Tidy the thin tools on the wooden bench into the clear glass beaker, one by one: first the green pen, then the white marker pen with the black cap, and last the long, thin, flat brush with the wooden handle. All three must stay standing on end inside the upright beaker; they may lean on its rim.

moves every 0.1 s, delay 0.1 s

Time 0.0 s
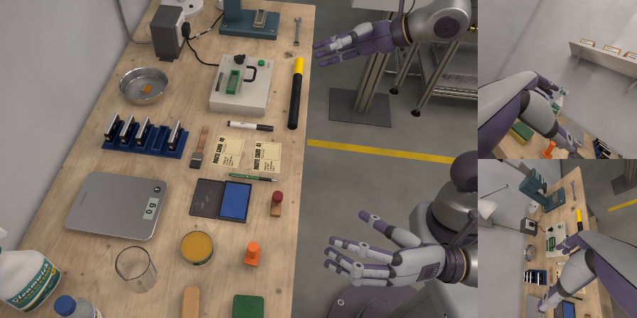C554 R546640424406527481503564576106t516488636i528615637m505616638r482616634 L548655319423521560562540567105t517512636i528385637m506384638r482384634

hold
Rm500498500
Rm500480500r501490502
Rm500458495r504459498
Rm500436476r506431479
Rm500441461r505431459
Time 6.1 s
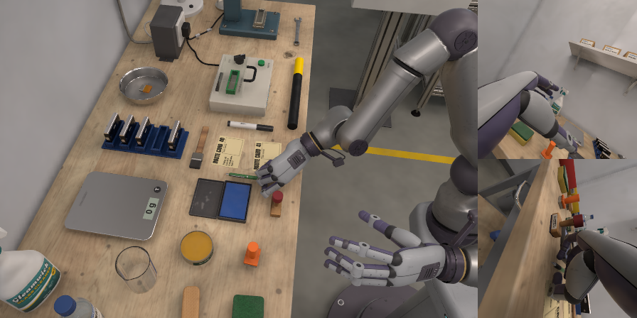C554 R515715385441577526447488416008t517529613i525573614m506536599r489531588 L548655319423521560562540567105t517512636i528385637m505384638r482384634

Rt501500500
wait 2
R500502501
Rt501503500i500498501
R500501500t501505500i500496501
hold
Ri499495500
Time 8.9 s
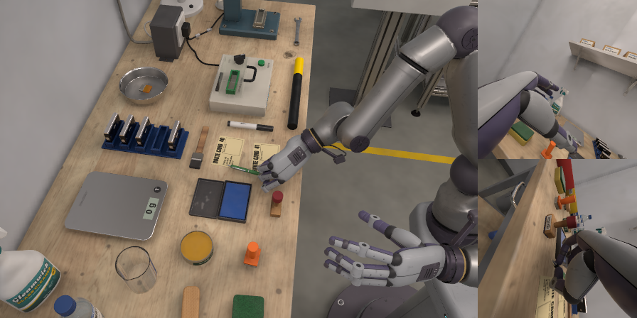C554 R515711385441577526447488416000t518540613i524559614m505532585r489528575 L548655319423521560562540567105t517512636i528385637m505384638r482384634

R500487500m500501501r500501502
R500492500
hold
hold
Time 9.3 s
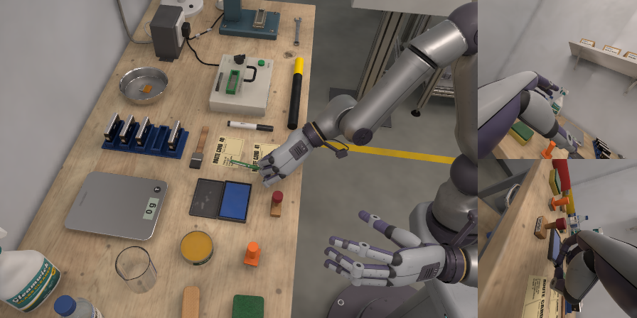C554 R515706385441577526447488416000t517540613i524559614m506533585r489529576 L548655319423521560562540567105t517512636i528385637m506384638r482384634

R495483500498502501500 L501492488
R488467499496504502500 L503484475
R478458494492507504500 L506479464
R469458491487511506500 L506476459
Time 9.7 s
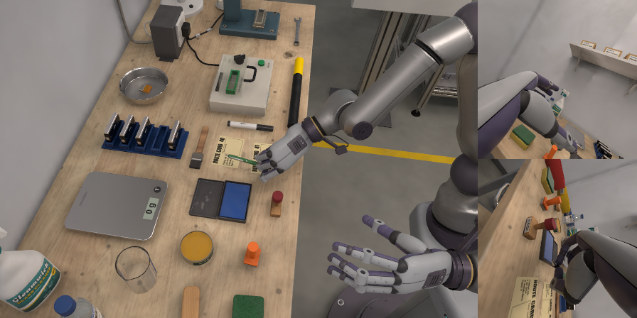C554 R512699385441576525445484418000t517540613i524560614m506533585r489529576 L548651313423520560562540567105t517512636i528385637m505384638r482384634

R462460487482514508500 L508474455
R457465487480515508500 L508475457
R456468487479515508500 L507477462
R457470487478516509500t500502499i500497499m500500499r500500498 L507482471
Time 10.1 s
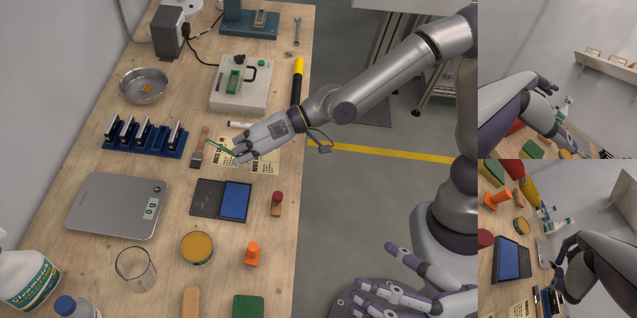C554 R496682380437576519433460437000t517540612i524558613m505533585r489529576 L551641295423521560563540567105t517512636i528385637m506384638r482384634

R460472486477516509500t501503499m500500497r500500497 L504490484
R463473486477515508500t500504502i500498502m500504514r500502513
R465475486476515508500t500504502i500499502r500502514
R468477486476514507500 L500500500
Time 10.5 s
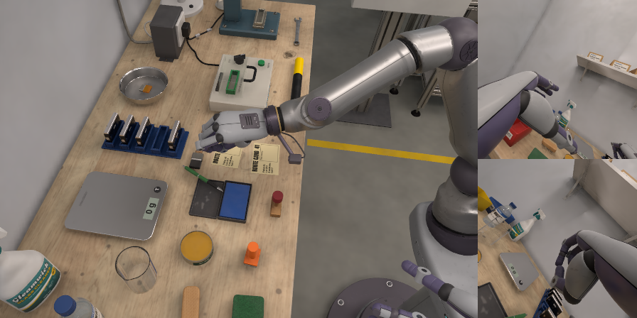C554 R476668373431572507428434477000t517543612i524556614m506534591r489529581 L553636287423521560563540567105t517512636i528385637m506384638r482384634

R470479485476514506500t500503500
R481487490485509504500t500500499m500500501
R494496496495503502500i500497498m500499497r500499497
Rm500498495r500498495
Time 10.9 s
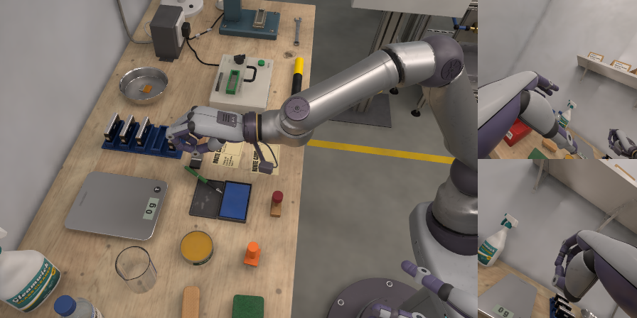C554 R466660367427568499432427508000t517544614i524556615m506536598r489531588 L553636287423521560563540567105t517512636i528385637m506384638r482384634

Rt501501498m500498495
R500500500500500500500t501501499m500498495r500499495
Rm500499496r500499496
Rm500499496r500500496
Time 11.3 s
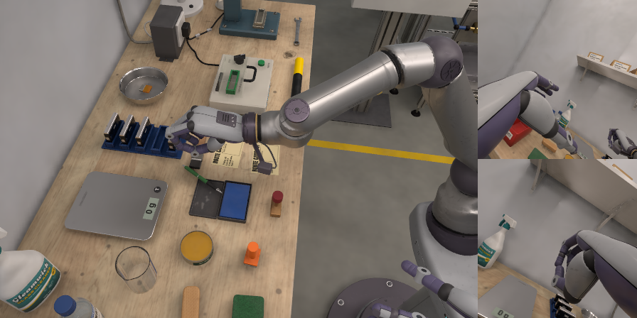C554 R466660367427568499432427509000t517543613i523555614m505534592r489529582 L553636287423521560563540567105t517512636i528385637m506384638r482384634

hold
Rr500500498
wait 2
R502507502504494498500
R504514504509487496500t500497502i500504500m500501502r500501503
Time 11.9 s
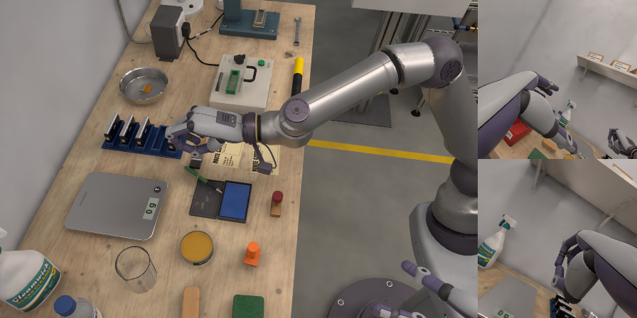C554 R466661367427568499432427507000t517543613i523555614m506533589r489529579 L553636287423521560563540567105t517512636i528385637m505384638r482384634

R507521506512483493500t500491500i501512500m500502507r500501507
R510528505514481490500t499487500i501517500m500503509r500502509
R512532507514481488500t500489499
R513534506514481487500
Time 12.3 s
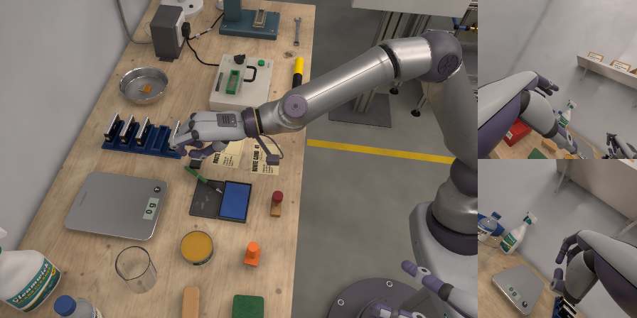C554 R470672369437577495426438475002t517533613i525568614m506535596r489530586 L553636287423521560563540567105t517512636i528385637m505384638r482384634

R513537507516483486500
R512539507517485484500
R512540507517487483500
R511539508517488484500
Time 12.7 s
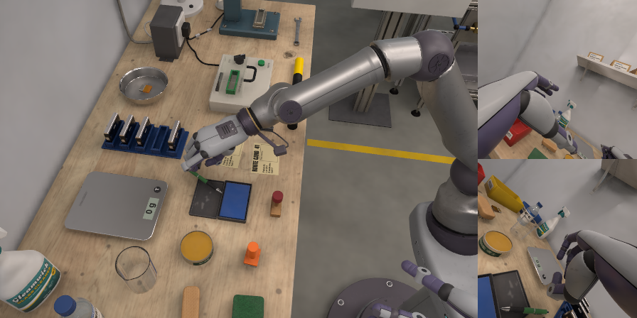C554 R475686372454589500425461447008t517530613i525573614m505536598r489531588 L553636287423521560563540567105t517512636i528385637m506384638r482384634

R509534508516490486500
R507527507513493488500
R504515504508496493500
hold
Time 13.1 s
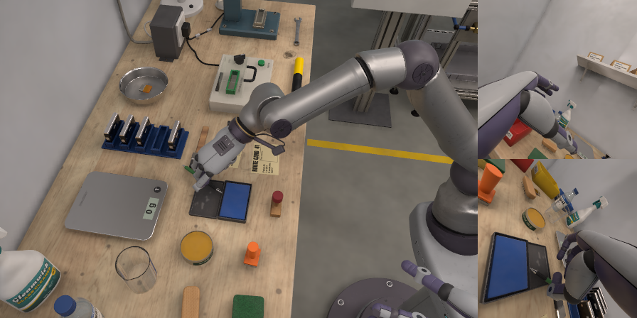C554 R481702376473595516429491430008t517530613i525573614m506536598r489531588 L553636287423521560563540567105t517512636i528385637m506384638r482384634

hold
hold
hold
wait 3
R500508500
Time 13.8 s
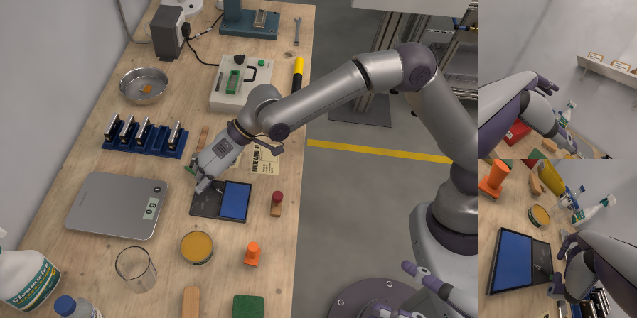C554 R481703377474595518430494429008t517530613i525573614m505536598r489531588 L553636287423521560563540567105t517512636i528385637m505384638r482384634

R501516501
R501519501
R500517500
R500515500
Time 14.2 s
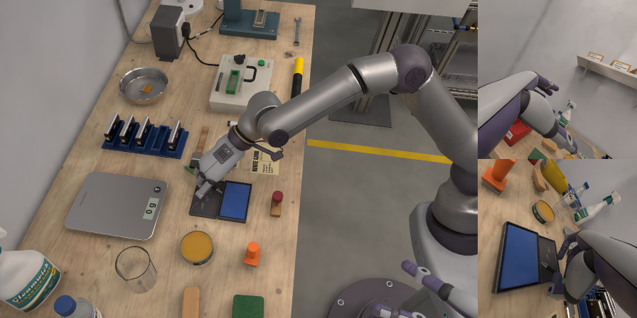C554 R481710377474595517430494429008t517530613i525573614m505536598r489531588 L553636287423521560563540567105t517512636i528385637m505384638r482384634

R500512500
R500510500
R500509500
hold
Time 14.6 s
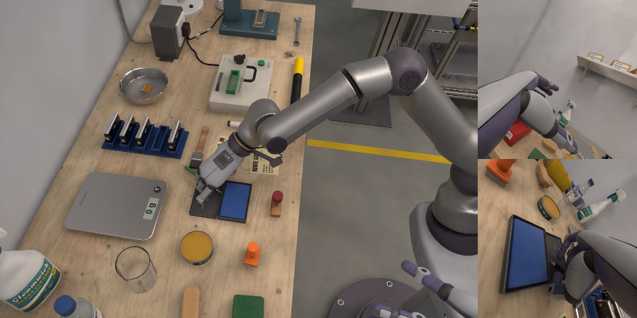C554 R481714377474595518430494429008t517530613i525573614m505536598r489531588 L553636287423521560563540567105t517512636i528385637m506384638r482384634

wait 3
Rt500502500i500497500
Rt500505500i500495500
hold
Ri499495500
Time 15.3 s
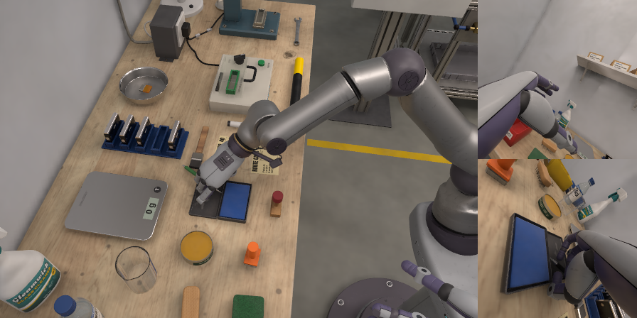C554 R481715377474595518430494429006t517531613i525570614m506536598r489531588 L553636287423521560563540567105t517512636i528385637m506384638r482384634

Rt500502500i500495500
Rt500502500i500495500
Rt500502500i500495500
Rt500503500i500495500
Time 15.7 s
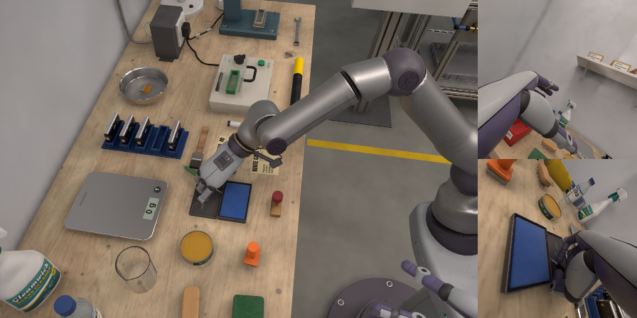C554 R481715377474595518430494429000t517536613i524563614m506536598r489531588 L553636287423521560563540567105t517512636i528385637m506384638r482384634

Rt500503500i500495500
Rt500504500i500495500
Rt500500499i500499499
Rt501502498i500498497m500499497r500499497
